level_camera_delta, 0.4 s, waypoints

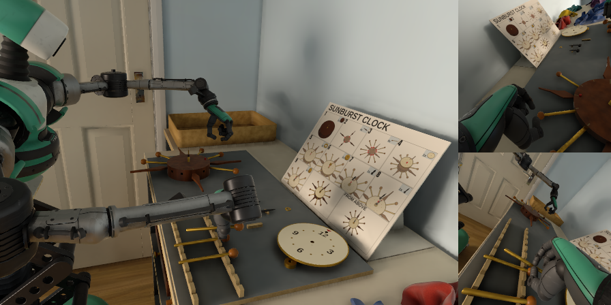R -6 400 603, -5 96 28, -8 -28 96, 0, tips 18 36 106, 19 53 108, 6 45 62, -10 43 56, -22 42 51. L -29 373 1136, -11 97 -23, -92 -1 38, 7, tips 17 -31 107, 18 -63 108, 7 -44 74, -10 -40 66, -21 -39 60. Base. Camera 457, 1 34 94, 100 -3 0

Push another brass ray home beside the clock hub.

R502500662481550501500t501504499i501496497m500500500r500500500l500500500 L500500500500500500501t500500500i500501500m500500499r500500500l500500500 B500500500
